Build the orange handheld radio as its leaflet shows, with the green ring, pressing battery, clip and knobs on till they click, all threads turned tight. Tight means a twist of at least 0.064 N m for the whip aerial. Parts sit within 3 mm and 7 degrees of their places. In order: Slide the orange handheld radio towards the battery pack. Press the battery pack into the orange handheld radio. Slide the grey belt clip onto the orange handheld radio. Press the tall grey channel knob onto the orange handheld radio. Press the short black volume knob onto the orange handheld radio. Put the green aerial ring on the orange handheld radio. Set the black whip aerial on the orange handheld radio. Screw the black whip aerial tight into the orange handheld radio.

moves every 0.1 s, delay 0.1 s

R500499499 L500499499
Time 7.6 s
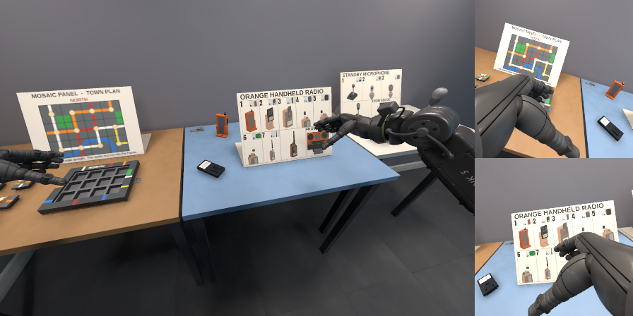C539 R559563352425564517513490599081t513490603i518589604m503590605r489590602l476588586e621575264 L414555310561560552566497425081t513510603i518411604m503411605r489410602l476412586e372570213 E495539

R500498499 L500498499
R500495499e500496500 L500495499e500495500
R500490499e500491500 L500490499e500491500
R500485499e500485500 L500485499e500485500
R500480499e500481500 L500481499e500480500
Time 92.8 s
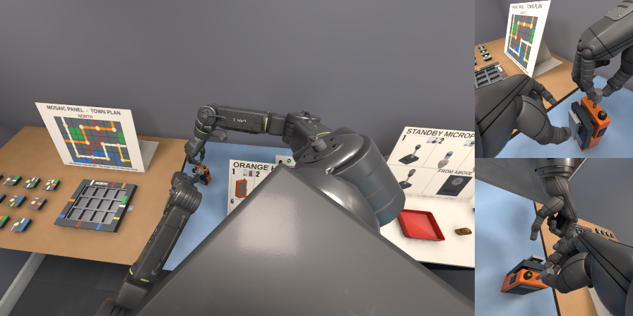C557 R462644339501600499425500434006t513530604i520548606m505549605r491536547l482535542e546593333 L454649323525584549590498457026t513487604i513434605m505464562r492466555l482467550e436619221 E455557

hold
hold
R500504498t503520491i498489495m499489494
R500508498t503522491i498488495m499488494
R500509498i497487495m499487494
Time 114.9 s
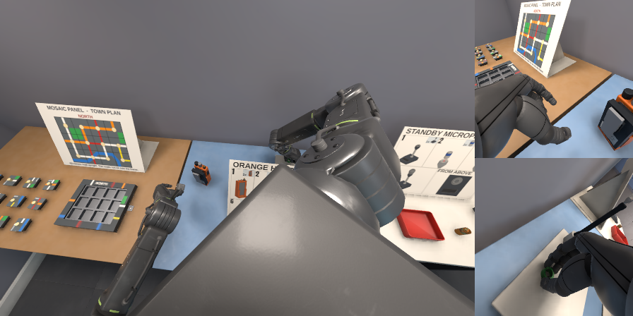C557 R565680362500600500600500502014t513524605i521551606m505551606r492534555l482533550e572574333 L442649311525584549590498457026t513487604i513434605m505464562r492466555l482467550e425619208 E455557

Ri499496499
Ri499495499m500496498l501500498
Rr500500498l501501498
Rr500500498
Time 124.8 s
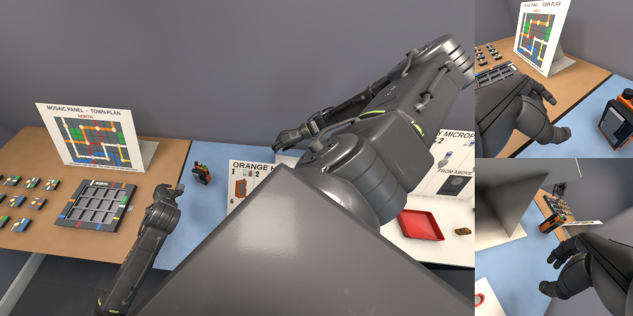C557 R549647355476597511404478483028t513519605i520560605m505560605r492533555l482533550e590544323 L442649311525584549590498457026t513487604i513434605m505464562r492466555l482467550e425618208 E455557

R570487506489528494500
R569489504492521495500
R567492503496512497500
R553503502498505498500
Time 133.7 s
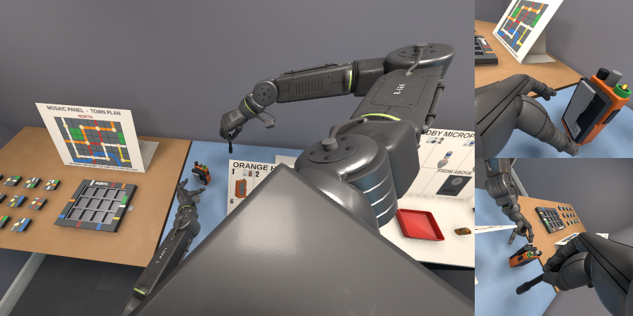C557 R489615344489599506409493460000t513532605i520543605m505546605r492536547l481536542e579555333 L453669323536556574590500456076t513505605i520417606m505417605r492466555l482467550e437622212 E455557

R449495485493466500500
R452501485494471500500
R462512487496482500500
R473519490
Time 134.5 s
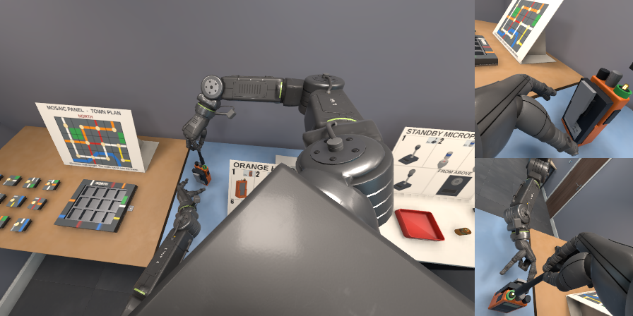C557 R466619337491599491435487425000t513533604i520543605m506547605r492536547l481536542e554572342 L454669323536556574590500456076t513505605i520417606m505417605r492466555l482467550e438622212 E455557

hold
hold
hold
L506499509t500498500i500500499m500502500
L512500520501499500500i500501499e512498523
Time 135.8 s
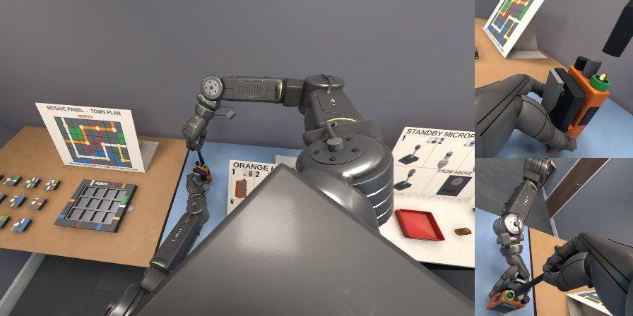C557 R466619337491599491435487425000t513533604i520543605m506547605r492536547l481536542e554572342 L460673335536556575590500457066t513499606i519420607m505421605r492466555l482467549e445620226 E455557

L500499499t500509498i501496498m500494500r500500502l500500501
Lt500512498i501497497m500491500r500500502
Lt500513498i501496497m500492500
L500499500t500504499i500499499m500498500l500500501
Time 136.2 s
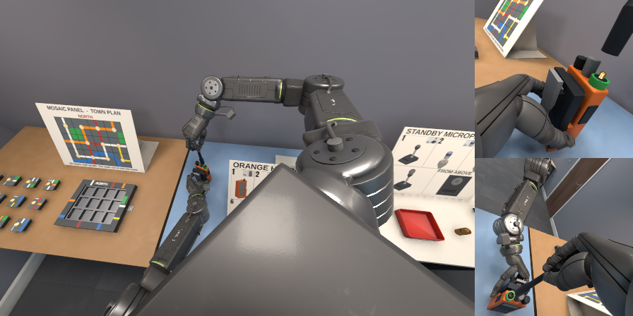C557 R466619337491599491435487425000t513533604i521543605m505547605r492536547l481536542e554572342 L460673335536556575590500457067t513500605i520419606m505420605r492466555l482467549e444619227 E455557

L499499500
Lt500498500i500501501
hold
hold
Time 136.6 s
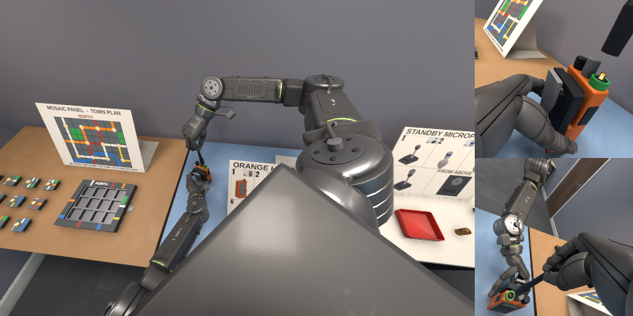C557 R466619337491599491435487425000t513533604i521543605m505547605r492536547l481536542e554572342 L460673335536556575590500457073t513504604i520418605m505418605r492466555l482467550e444619227 E455557

Lt500493500i500505500m500505500
hold
Lt500493500i500505500m500505500
Lt500494500i500505500m500505500
Lt500493500i500505500m500505500
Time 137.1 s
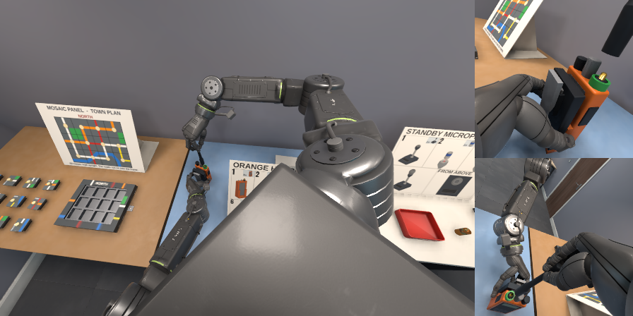C557 R466619337491599491435487425000t513533604i521543605m505547605r492536547l481536542e554572342 L460673335536556575590500457060t513497604i520424605m505424605r492466555l482467550e444619227 E455557

Lt500499500i500505500m500505500
Li500501500m500502500
Lt500485499i499506500m500506499r500500499l501500499
Lt501470496i499513500m500512498r500500497l501500498
Lt503461491i499518498m500517496
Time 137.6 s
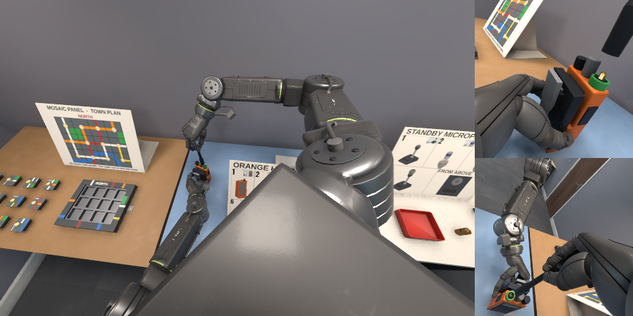C557 R466620337491599491435487425000t513533604i521543605m505547605r492536547l481536542e554572342 L460673335536556575590500457054t513494604i520428605m505428605r492466555l482467549e445619227 E455557

Li499519498l500500498
Lt503463490i498520497m500519496r500500498l500500498
Lr500500498
Lr500500498l501499498
hold
Lm499518496r500500498l500500498
L500500499
L500501499
L500503499r500499498l500499499e498498505
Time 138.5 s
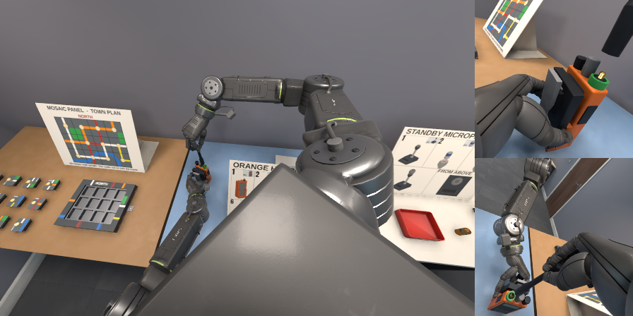C557 R466619337491599491435487425000t513533604i521543605m505547605r492536547l481536542e554572342 L460673335536556575590500457051t513492605i520428605m505428605r492466549l482467544e444619227 E455557

L500504499e496497506
Le497497506
hold
hold
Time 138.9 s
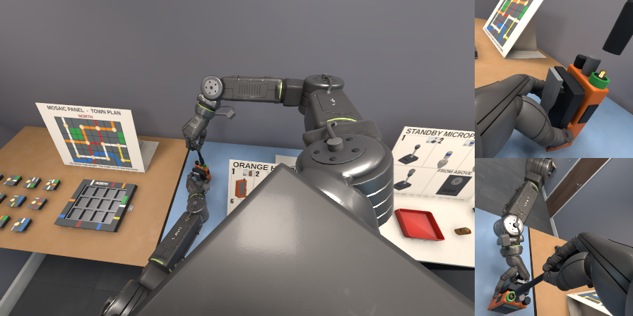C557 R466619337491599491435487425000t513533604i521543605m505547605r492536547l481536542e554572343 L460673336536556575590501457051t514492605i520428605m505428605r492465547l482466543e443619229 E455557

Lr499499499l500499499
hold
hold
R502504502498500500500
R504508505496500500500
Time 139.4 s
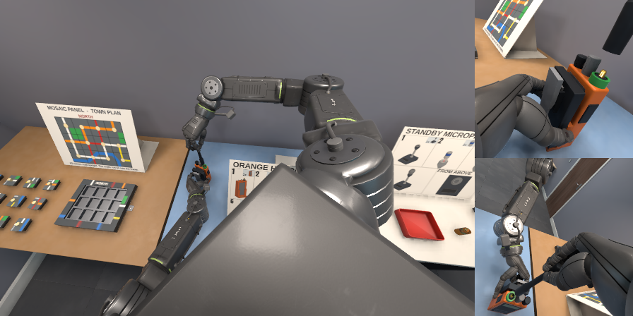C557 R466619337491599491435487425000t513533604i521543605m505547605r492536547l481536542e554572343 L460673336536556575590501457051t514492605i520428605m505428605r491464547l482465542e443618229 E455557

R503510504
R501508502498500500500
R500505500
hold
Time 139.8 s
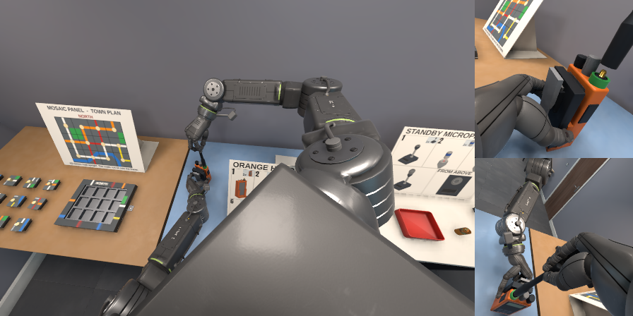C557 R467623339490599487435484426000t513533604i521543605m505547605r492536547l481536542e553573342 L460673336535556575590501457051t514492605i520428605m505428605r491464547l481465542e443618229 E455557

R500500499 Lt500463489r500499500
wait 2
R500500499
R499502498
R499503498
R499503499
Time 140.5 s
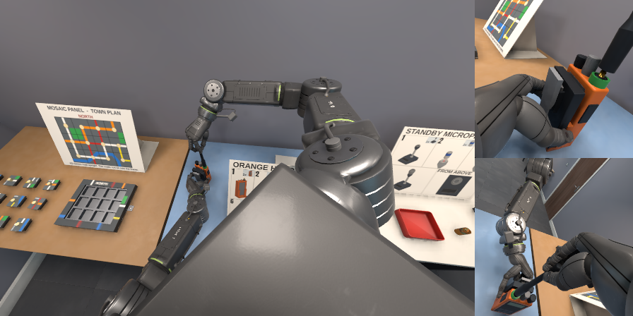C557 R467624338491599487435484426000t513533604i521543605m505547605r492536547l481536542e553574342 L460673336535556575590501457051t514492604i520428605m505428605r491464547l482465542e443618229 E455557

R500503499
R500503499
R500502499
Rt500509497
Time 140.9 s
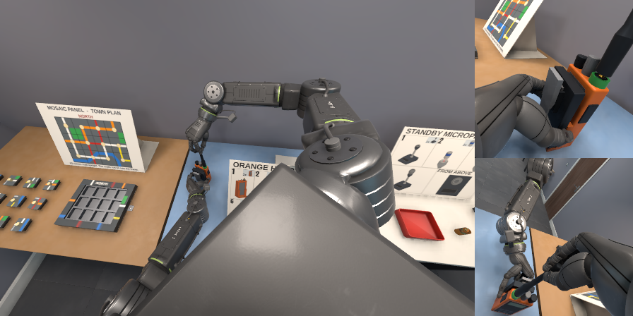C557 R466625338490599487435484426000t513533604i520543605m505547605r492536547l481536542e553574342 L460673336535556575590501457051t514492604i520428605m505428605r491464547l482465542e443618229 E455557

Rt500511496i498495498
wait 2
R500501499500509500500t500512495m500491496
R501501498500519500500e519491497
R502501498501532500500m499492496
R502502497501542500500 Lt499463490
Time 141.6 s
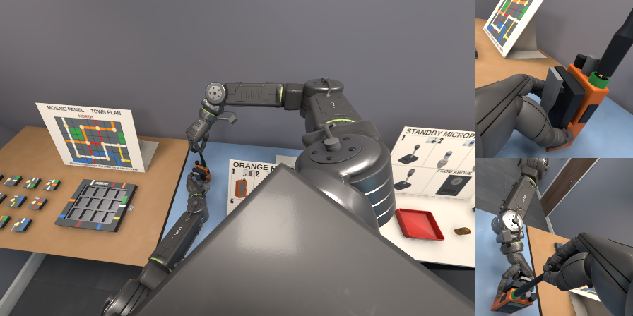C557 R466625338489599488428484432000t513533604i520543605m506547605r492536547l481536542e556573341 L460673336535556575590501457051t514492604i520428605m505428605r491464547l482465542e443618229 E455557

R502502497500547500500
R501501496500547500500
R500501495499546501500
R499501494500547501500e512509492
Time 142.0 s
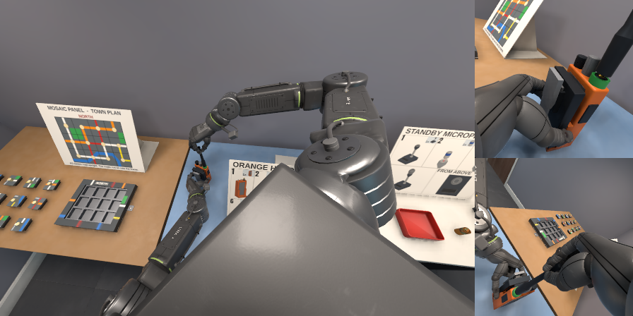C557 R467625338487599498402486485000t513535603i520543605m504547605r492536547l481536542e567567339 L460673336535556575590501457051t514492604i520428605m505428605r491464547l482465542e443618229 E455557

R499501495500548502500
R498500496501550502500
R498499497501546502500
R498499498501538502500
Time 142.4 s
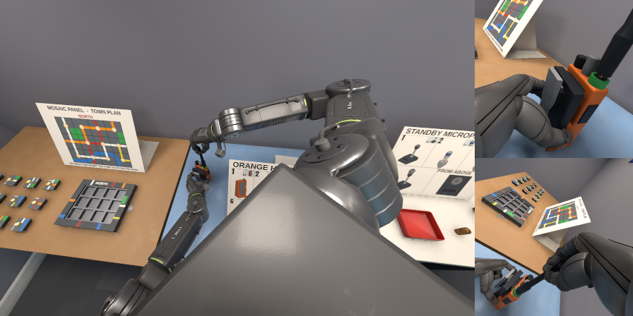C557 R467625337487599504407486535000t512535603i520543605m504547605r492536547l481536542e568572337 L460673336536556575590501457051t513492604i520428605m505428605r491464547l482465542e443618229 E455557

R498499498501525501500t502511496i498494498m501493497e485518500
hold
hold
hold
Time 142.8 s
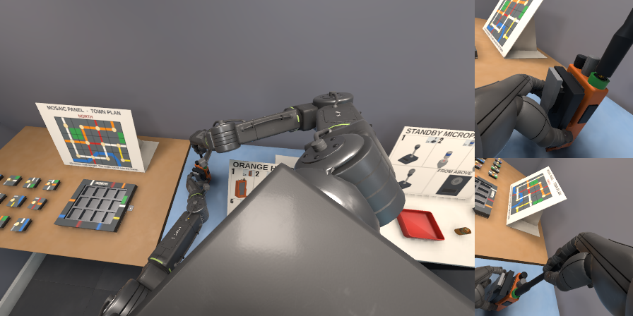C557 R466625337488599510426484565000t512534604i519542605m505548605r492536547l481536542e562580336 L460673336536556575590500457051t513492604i520428605m505428605r491464547l482465542e443618229 E455557

hold
Rt501508498i499497499m500495498
Rt500502500i500499500m500498500
Rt500499500i500501500m500501500
Rt500499500i500501500
Rt500498500i500503500m500502500
R500500499t500497500i500503500m500502500
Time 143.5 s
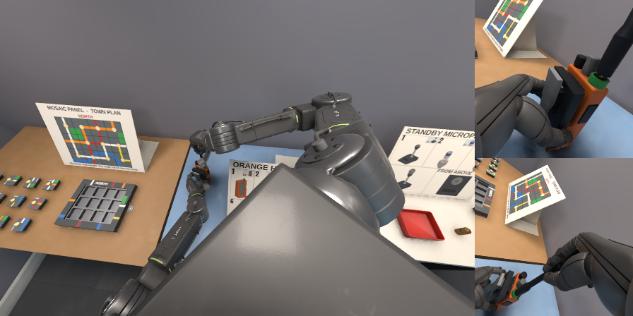C557 R466625337488599510426484565001t512533604i520543605m505550606r492536547l481536542e562580336 L460673336536556575590500457051t513492604i520428605m505428605r491464547l482465542e443618229 E455557

Rt501493500i501512501m500506499r500500501l500500501
Rt501490500i501516500m500510499r500497503l501498503
Ri499516499r500498505l500499503
Ri499506499m500502500r500499503l501498504
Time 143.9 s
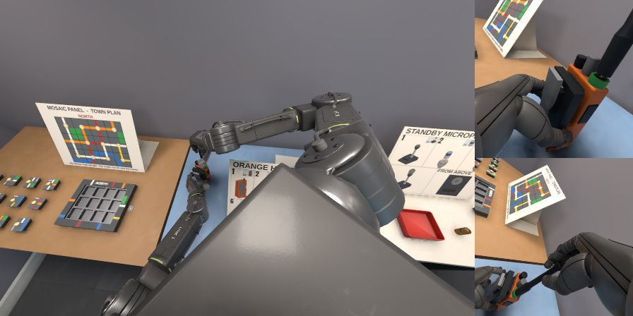C557 R466625337488599510426484565016t513526604i520553606m505556605r492535548l482535544e562580336 L460673336536556575590500457051t513492604i520428605m505428605r491464547l482465542e443618229 E455557

Ri500500501r500500502l500499502
Rr500499502l500500501
Ri500498500m500499500r500500502l500500501
Rr500500502
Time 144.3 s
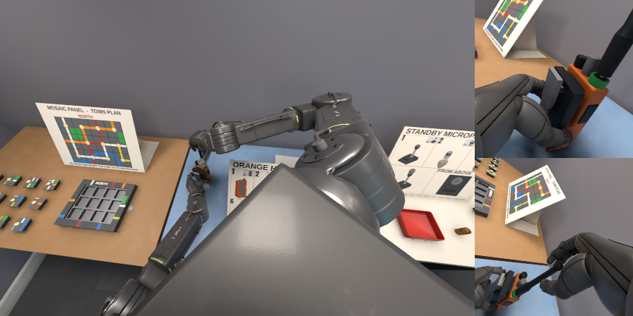C557 R466625337488599510426484565024t513522604i520558606m505558605r492533553l482533547e562580336 L460673336536556575590500457051t513492604i520428605m505428605r491464547l482465542e443618229 E455557

R500496499r500501503l501499503
R500486499r500500502
R499477498499498502500
R496475496498491506500
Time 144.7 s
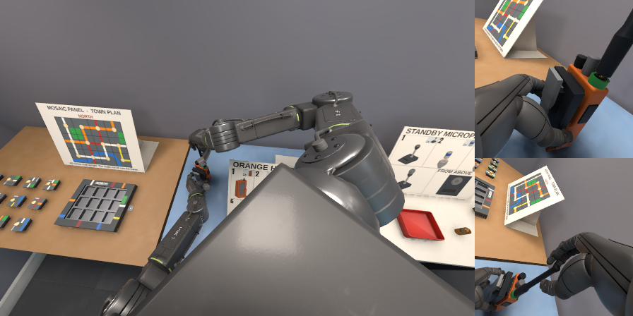C557 R466622337488599510426484565024t513522604i519558605m505558605r492533555l482532550e563579336 L460673336536556575590500457051t513492604i520428605m505428605r491464547l482465542e443618229 E455557

R492479493497482511500
R486482487497475516500
R479484481498471520500
R473486476500469523500
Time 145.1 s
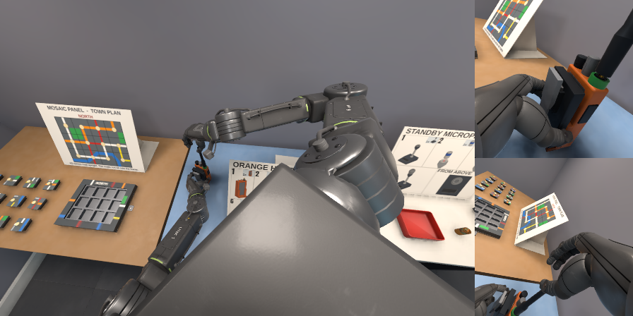C557 R462615334473596503416475548024t513522604i519558605m505558605r492533556l482532550e567573337 L460673336536556575590500457051t513492604i520428605m505428605r491464547l482465542e443618229 E455557

R469488473502468524500
R466490470505469524500
R465490469508470525500
R465491469510471525500
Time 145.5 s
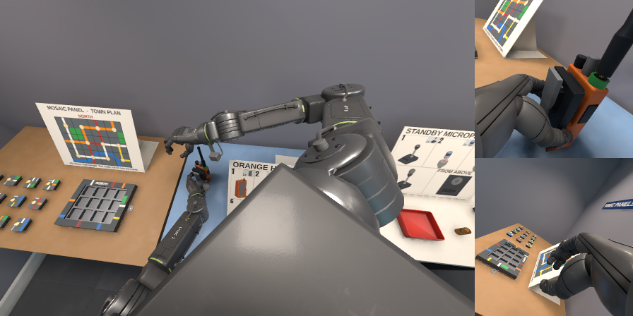C557 R449610322445583489416446508024t513522604i519558605m505558605r492533556l482532550e564575337 L460673336536556575590500457051t513492604i520428605m505428605r491464547l482465542e443618229 E455557

R465493470513472525500
R466494470516474525500
R468495471518475524500
R471496473520476523500
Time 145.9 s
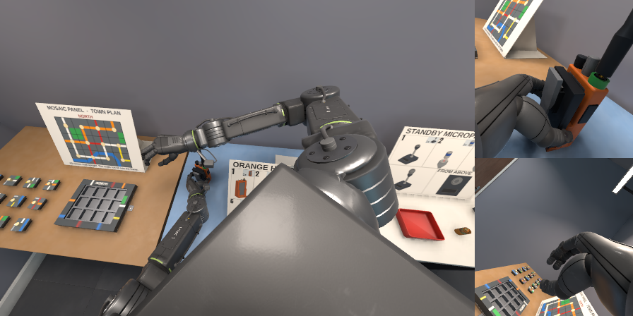C557 R437607313429568483436427476024t513522604i519558605m505558605r492533556l482532550e555578340 L460673336536556575590500457051t513492604i520428605m505428605r491464547l482465542e443618229 E455557

R473496476522477522500
R476497479524478521500
R480497482526479519500
R484498485528481518500
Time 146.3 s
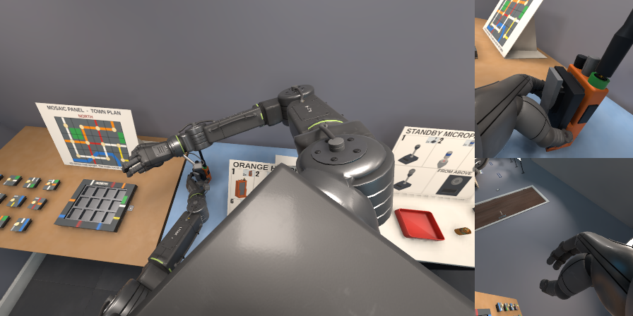C557 R428605305418553478468426441024t513522604i519558605m505558605r492533556l482532550e541579342 L460673336536556575590500457051t513492604i520428605m505428605r491464547l482465542e443618229 E455557

R487499488530482517500
R491499492531482515500
R495499496532482512500
R500499500533483510500
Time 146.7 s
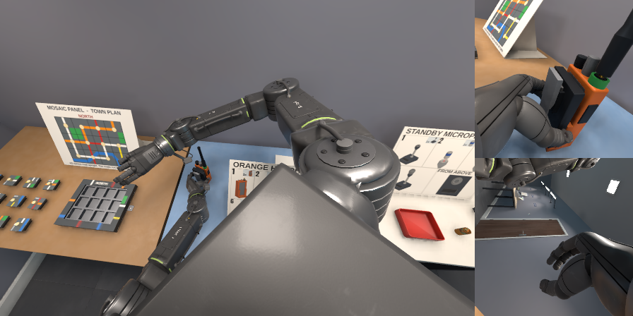C557 R423604302413544477499450413024t513522604i519558605m505558605r492533556l482532550e531576344 L460673336536556575590500457051t513492604i520428605m505428605r491464547l482465542e443618229 E455557

R504500503533483508500
R508500506534482506500
R512500509534482504500
R515501513534482502500
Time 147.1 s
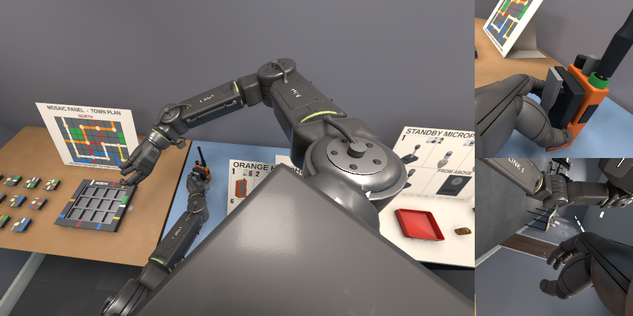C557 R425605303414545476522490403024t513522604i519558605m505558605r492533556l482532550e526565347 L460673336536556575590500457051t513492604i520428605m505428605r491464547l482465542e443618229 E455557

R518501516534482500500
R521501518534481497500
R524502520533480495500
R527502522532480493500 L500503498
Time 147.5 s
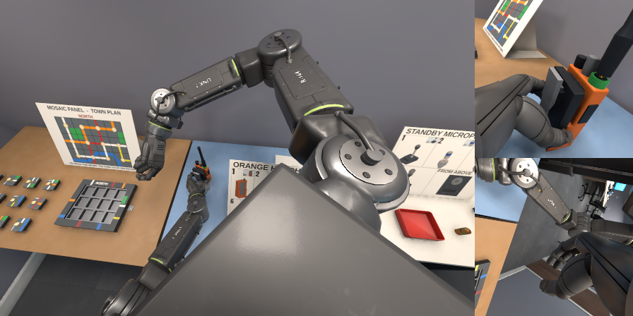C557 R432606309419554477544530415024t513522604i519558605m505558605r492533556l482532550e525551348 L460673336536556575590500457051t513492604i520428605m505428605r491464547l482465542e443618229 E455557

R529503525532480491500 Lt498463490i499520498m500517497
R531503526531479489500
R532504527530479487500
R533504527529478485500
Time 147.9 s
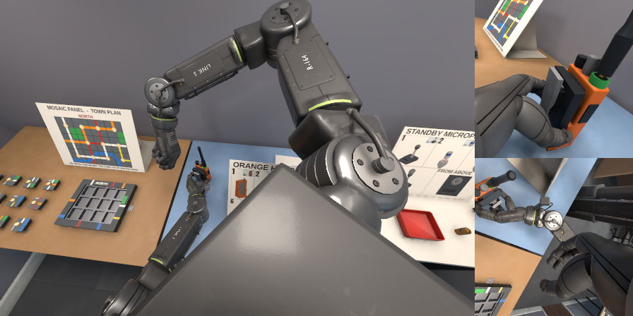C557 R445608320433572483569553450024t513522604i519558605m505558605r492533556l482532550e525537347 L460673336536556575590500457051t513492604i522428605m506428605r491464547l482465542e443618229 E455557

R534505528528478483500
R535506528527478481500e486476492
R534508528524479481500
R533511527518484484500
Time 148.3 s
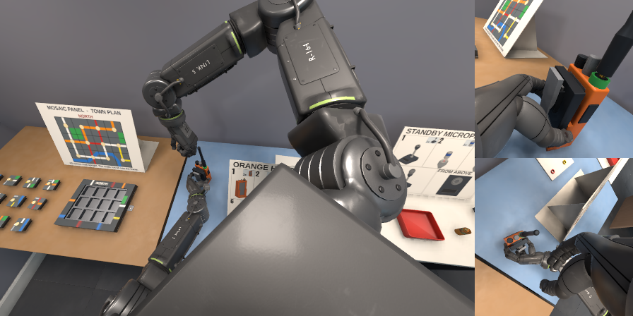C557 R458611331453588494588546489024t513522604i519558605m505558605r492533556l482532550e522529345 L460673336536556575590500457051t513492604i522428605m506428605r491464547l482465542e443618229 E455557

R530514523511490489500
R521519514506495494500
R510522506
R503524501 L500502499500500500500
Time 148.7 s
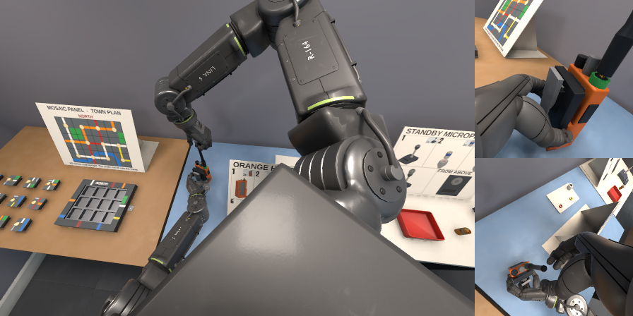C557 R466616337462592499592538502024t513522604i519558605m505558605r492533556l482532550e523529345 L460673336535556575590500457051t513492604i522428605m507428605r491464547l482465542e443618229 E455557

R500521499
R500513498 Lt499463490i497520497m499518497
hold
hold
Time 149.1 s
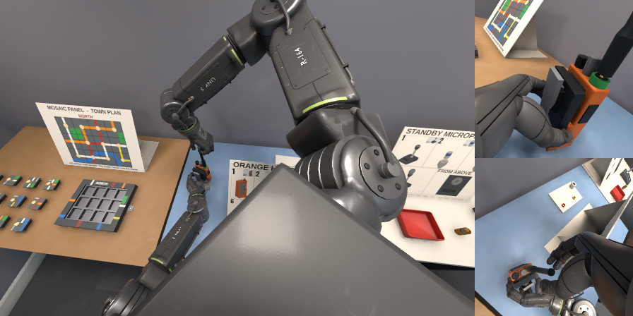C557 R466622337462593499593538502024t513522604i519558605m505558605r492533556l482532550e521533346 L460673336536556575590500457051t513492604i521428605m507428605r491464547l482465542e443618229 E455557

hold
R500500499m500499500
Rt500504500i500496500m500495500
hold
Ri500496500m500495500
Rt500503500i500496500m500495500
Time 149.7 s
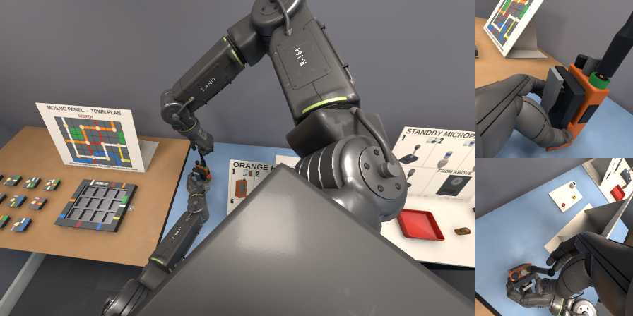C557 R466622337462593499593538502017t513525604i519554605m505554605r492533556l482532550e521533346 L460673336535556575590500457051t513492604i521428605m507428605r491464547l482465542e443618229 E455557

Rt500503500i500496500m500495500
Rt500503500i500495500m500495500 Lt500463490
Rt500503500i500495500m500495500
Rt500503500i500495500m500495500
